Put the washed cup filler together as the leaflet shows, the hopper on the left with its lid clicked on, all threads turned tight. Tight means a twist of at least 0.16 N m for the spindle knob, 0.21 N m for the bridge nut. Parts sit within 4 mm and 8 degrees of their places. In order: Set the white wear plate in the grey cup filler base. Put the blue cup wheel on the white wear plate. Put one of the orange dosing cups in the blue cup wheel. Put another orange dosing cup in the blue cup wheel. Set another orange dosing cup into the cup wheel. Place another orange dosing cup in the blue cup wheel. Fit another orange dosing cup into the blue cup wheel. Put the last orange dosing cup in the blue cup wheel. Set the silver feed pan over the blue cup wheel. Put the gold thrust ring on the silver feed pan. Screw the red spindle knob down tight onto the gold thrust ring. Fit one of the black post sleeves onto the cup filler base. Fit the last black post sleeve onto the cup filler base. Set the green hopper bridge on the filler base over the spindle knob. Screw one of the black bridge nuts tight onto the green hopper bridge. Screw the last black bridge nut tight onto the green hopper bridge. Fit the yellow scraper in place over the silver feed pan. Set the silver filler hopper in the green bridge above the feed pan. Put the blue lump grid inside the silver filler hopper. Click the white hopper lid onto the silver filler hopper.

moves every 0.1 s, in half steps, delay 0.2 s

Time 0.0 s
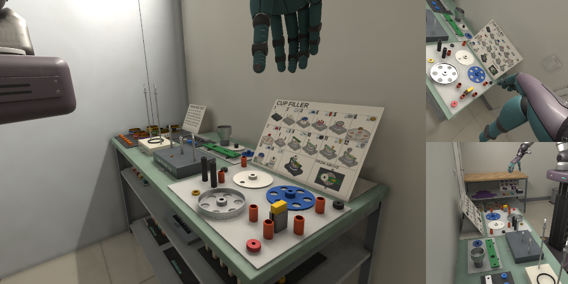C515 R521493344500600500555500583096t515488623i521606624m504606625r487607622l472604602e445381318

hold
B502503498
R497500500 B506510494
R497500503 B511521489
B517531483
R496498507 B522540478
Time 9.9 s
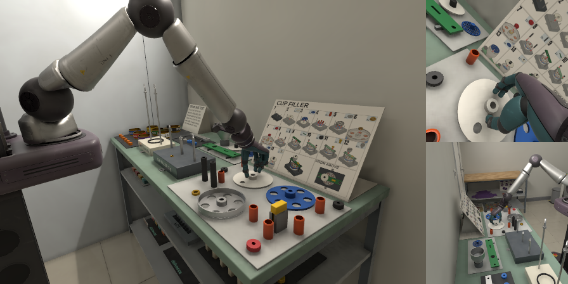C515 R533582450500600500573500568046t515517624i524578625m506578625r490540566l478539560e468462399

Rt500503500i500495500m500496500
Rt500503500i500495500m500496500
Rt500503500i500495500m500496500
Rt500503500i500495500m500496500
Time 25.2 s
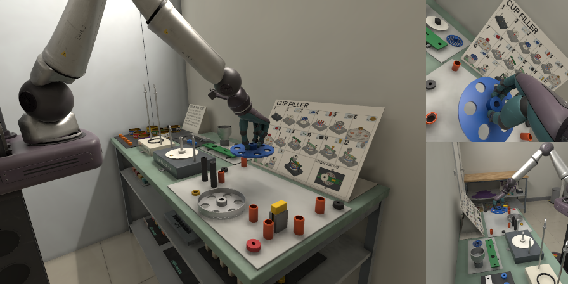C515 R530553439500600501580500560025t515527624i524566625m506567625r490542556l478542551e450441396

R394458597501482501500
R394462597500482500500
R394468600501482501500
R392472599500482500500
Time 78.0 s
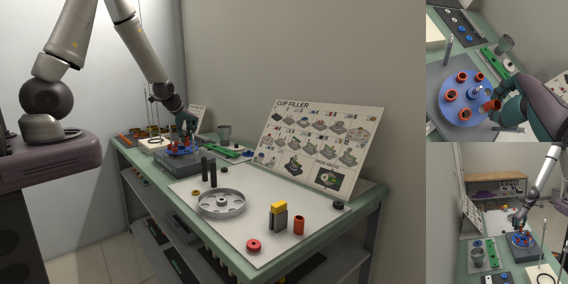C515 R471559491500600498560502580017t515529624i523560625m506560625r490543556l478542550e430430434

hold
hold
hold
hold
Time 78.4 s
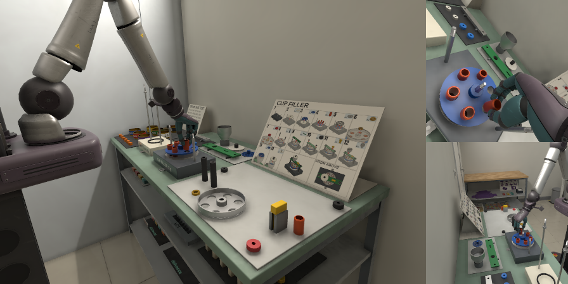C515 R471562491500600498560502580017t515529624i523560625m506560625r490543556l478542550e431432436

hold
R500500497
R502500496
hold
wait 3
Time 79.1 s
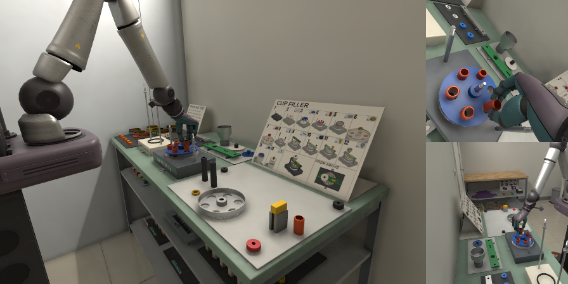C515 R471562491500600498560502580017t515529624i523560625m506560625r490543556l478542550e431432436

R496500498499500496500
R496502498497500491500e466500540
R496508498497500491500
R497514500499500493500
R499522499
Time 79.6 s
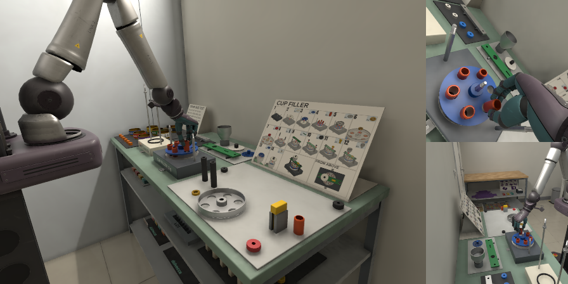C515 R471563491502600497560501580017t515529624i523560625m506560625r490543556l478542550e430432438

R500526497
R500526497t502509498i499496500m500495498
R500522497
R499514499
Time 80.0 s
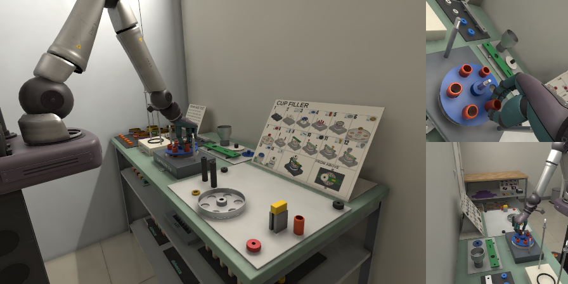C515 R471566491504600497561500580017t515529624i523560625m506560625r490543556l478542550e428434444

hold
hold
hold
Rt500505499i500498499m500498499
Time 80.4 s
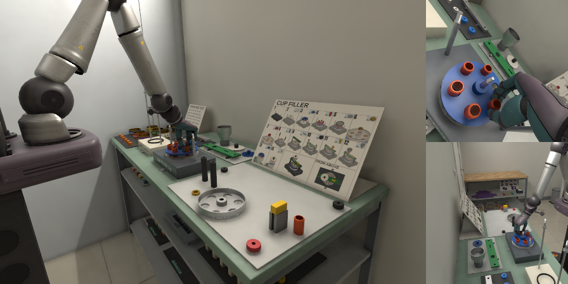C515 R471568491505600497561500580017t516528625i523560626m506560625r490543556l478542550e429435446

R500496497t500501500i500500501m500500501
R500480497t500498500i500502500m500502500
R502458496t500496500i500504500m500504500
R506430489500502500500t500490500i500513499m500512499r500499502l500499501
R513412476500504500500t500488500i500516499m500515500r500500504l501498505
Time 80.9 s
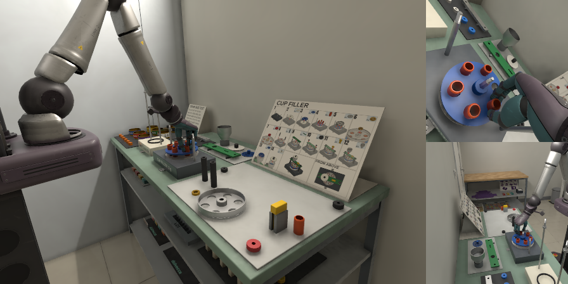C515 R471568491505600497561500580019t516527625i523562627m507561626r490543556l478542550e429435446

R530410450500508500500t500493499i500511499m500511500r500499504l500499504
R546418424501510501500r500497504l501498504
R559436403501512501500t500501500r500497504l500499504
R568452392501514501500i500499500r500499505l501499504
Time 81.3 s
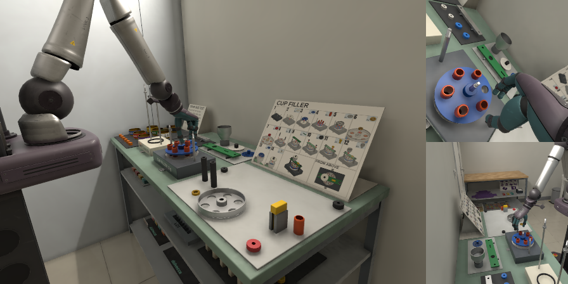C515 R473556488505600497562500578045t515516625i523576625m507575625r490543559l478540554e424428434

R573468385501516501500
R579478379503518500500r500500502
R580488375503518500500r500500501l500500501
R582494371503518500500r500500501
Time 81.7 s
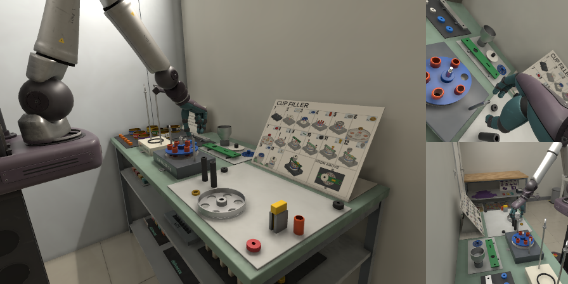C515 R483547473503600497567500574044t515517625i523576625m507576625r490540565l479539559e427426414

R580500369501520501500
R582504371500520500500
R580510372500520500500
R579514374500518500500
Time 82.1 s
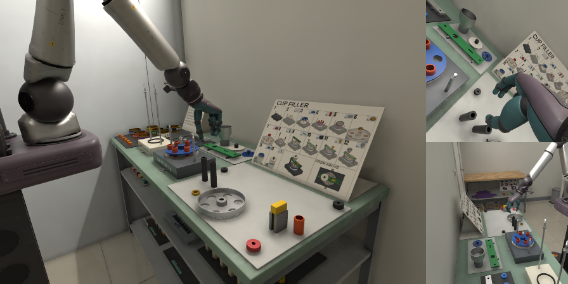C515 R494546455503600498574499568044t515517625i523576625m507576625r490540566l479539559e431429395

R579518374503518500500
R577520372503518500500
R577524375503518500500
R577526375500518500500
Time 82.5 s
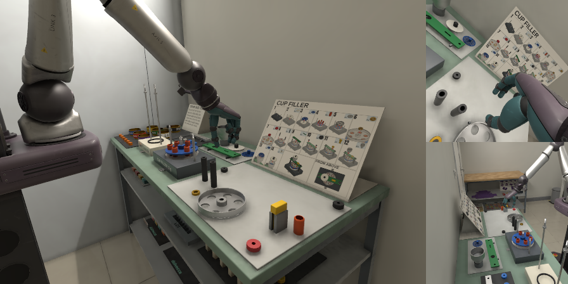C515 R508548435502600498580500560044t515517625i523576625m507576625r490540566l478539560e435435380

R576530376500518500500
R576534376500518500500
R576538379501518501500e522574433
R574542380501518501500e523578437
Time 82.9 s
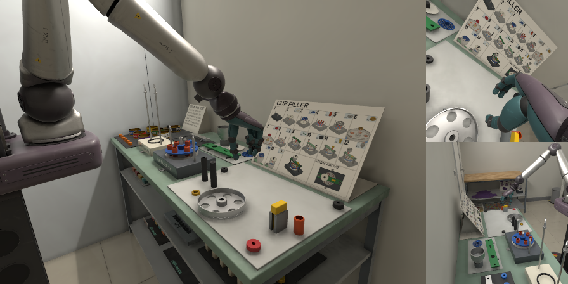C515 R522552413501600499586499550044t515517625i523576625m507576625r490540566l478539560e438445367

R573546382500518500500e524582444
R571550383500518500500e527584453
R567558390500516500500e529584461
R559564403500514500500e531584468
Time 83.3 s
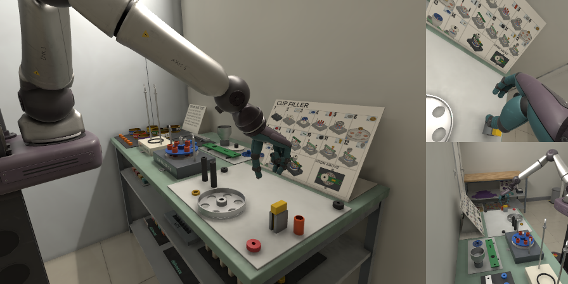C515 R535559393500600500591500541044t515517625i523576625m507576625r490540566l478539560e442457356

R545564428500510500500
R527560456
R512542478499504499500
R503524492
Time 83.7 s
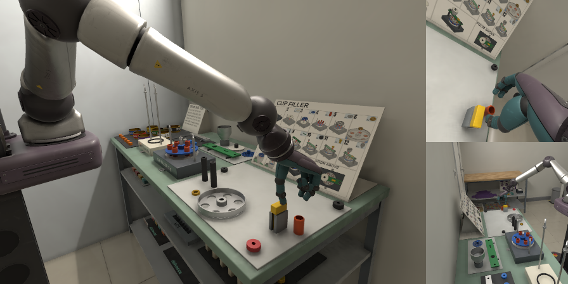C515 R545569377500600500594500534044t515517625i523576625m507576625r490540566l478539560e446471350

hold
hold
hold
hold
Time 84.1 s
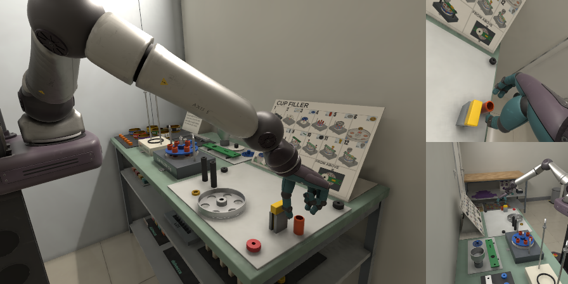C515 R547574374500600500595500532044t515517625i523576625m507576625r490540566l478539560e448475350

R499498501
hold
R498498504
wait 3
R496516501t500503500i500498500m500498500
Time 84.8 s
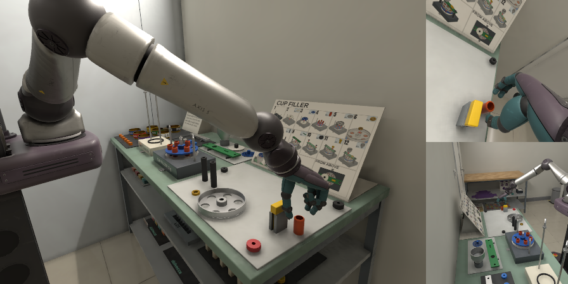C515 R547575375500600500595500532044t515517625i523576625m507576625r490540566l478539560e449475350

R494532500t500505500i500495500m500495500
R494538500t500505500
R497530500t499505500i500496500m500495500
Rt499505500i500496500m500495500
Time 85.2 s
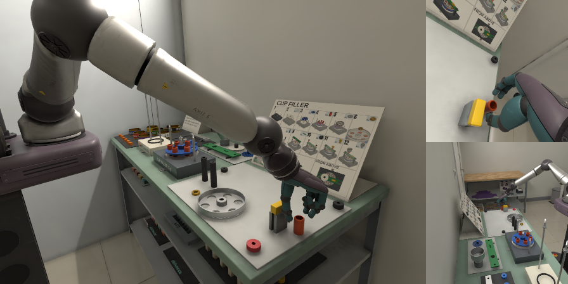C515 R547577375500600500595500532040t516520625i523574625m507574625r490540566l478539560e449476350

Rt500505500i500496500m500495500
Rt500505500i500496500m500495500
Rt500505500i500496500m500495500
Rt500505500i500496500m500495500
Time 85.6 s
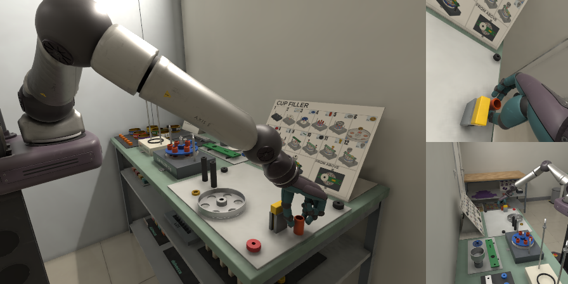C515 R547581375500600500595500532026t515526625i523568625m507567625r490540566l478539560e450478350

Rt500505500i500496500m500495500
Rt500500499i500496500m500500499
Ri500495500m500501499
Rt500506499i500499500m500497499
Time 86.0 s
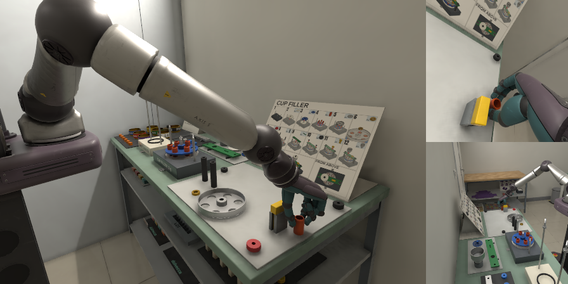C515 R547581375500600500595500532019t515529625i523564625m507564626r490540566l478539560e450479350

Rt501512498i500499499m499494499r500500498l500500499
R499490501t501510498m500495499r500500497l501500497
R499472501t501509498i499497499
R499442501t501510498i499495499m500494498r500500497l501501497
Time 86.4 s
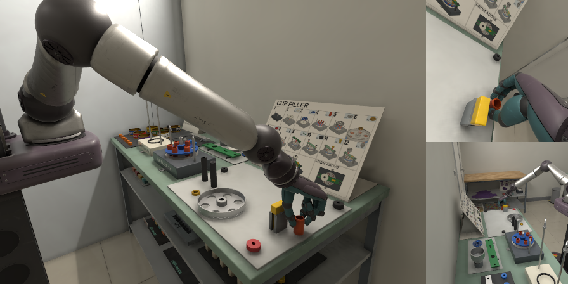C515 R547581375500600500595500532018t515530625i524562626m506563625r490540566l478539559e450478350

R497408500r500500497l501501497
R491388514501498501500t501511497
R478384540m499493498r500500497l500500498
R460398571500494500500l500500498e464414529
